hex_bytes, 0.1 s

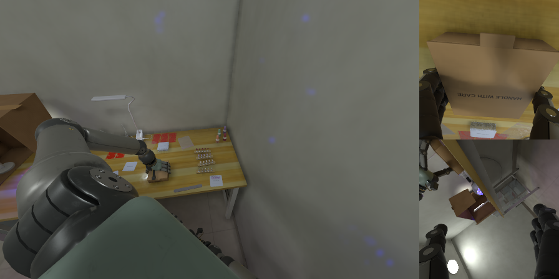R -187 801 194, -88 16 46, -13 84 -53, 126, tips 0 -75 145, 23 74 147, 0 74 147, -23 74 147. L -338 792 533, -3 96 27, -99 1 -15, 125, tips 0 75 145, 23 -69 147, 0 -68 147, -23 -68 147. Camera 1573, 0 69 72, 100 0 0

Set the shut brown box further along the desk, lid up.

8008008008008008000008008008008008008008008008008008008007EC7F77BB800800800202800800800800800800800800800800800800
